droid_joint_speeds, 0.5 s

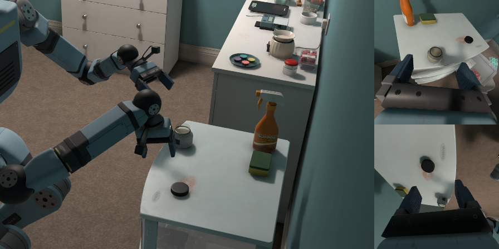R joints 68 21 -52 82 -118 99 -50, 715 -127 956, 18 19 -97, -97 -12 -20, 74. L joints 27 35 -23 123 -147 64 18, 611 229 957, 82 -38 -43, -42 -91 0, 94. Torso joints 194. Camera 1047 -1387 1856, -17 83 -53, 97 25 8

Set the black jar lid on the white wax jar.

[0.21, -0.41, -0.28, -0.87, -0.02, 0.07, -0.55, 0.21, 0.08, -0.19, -0.16, -0.31, -0.12, -0.16, -0.09, 0.00, 0.000]
